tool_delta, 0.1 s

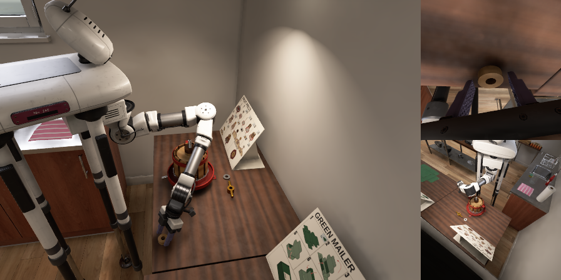R -179 927 635, -35 91 -24, 56 0 -83, 58. Base. Camera 1730, 1 57 82, 100 -2 0

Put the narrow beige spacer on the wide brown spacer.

R503500504500500500460 B500500500
